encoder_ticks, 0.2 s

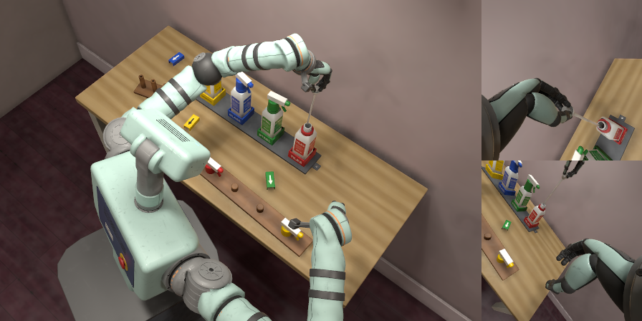R joints 78 101 -31 124 132 -87 48, 429 -258 307, 0 0 -100, 87 50 0, 40, tips 12 13 105, 20 65 106, 6 66 105. L joints 108 37 -42 73 105 -129 94, 620 74 368, 0 0 -100, -100 1 0, 6, tips 12 -30 104, 20 -47 105, 5 -50 104. Torso joints 180. Base. Camera -6 -550 1385, 27 44 -85, 86 -51 0
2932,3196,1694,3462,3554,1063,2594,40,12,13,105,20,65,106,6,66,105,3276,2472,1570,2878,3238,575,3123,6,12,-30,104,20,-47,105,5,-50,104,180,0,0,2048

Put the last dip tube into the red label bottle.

2932,3196,1694,3462,3554,1062,2594,41,13,12,105,20,65,106,6,66,105,3272,2467,1568,2879,3231,582,3123,0,12,-36,102,19,-44,104,5,-46,103,180,0,0,2048
